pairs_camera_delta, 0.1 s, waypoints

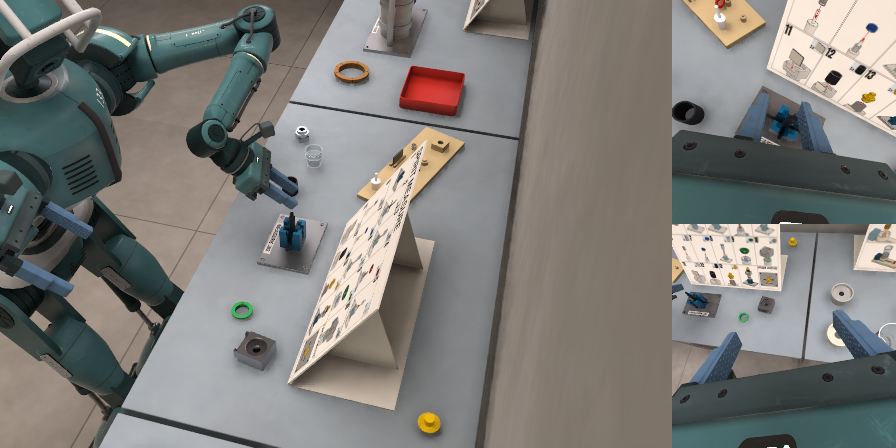R -373 48 1019, 74 50 46, 4 64 -77, 110. L -91 -58 1443, 72 49 50, 2 69 -72, 36. Base. Camera 1092, 1 -71 -70

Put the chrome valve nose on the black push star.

R: position x=+0 y=+0 z=+0 | L: position x=+8 y=-21 z=+5 rotation rx=+0.2 ry=-0.4 rz=-0.3 grip=+14 | base forward=+0 left=+0 turn_left=+0.0
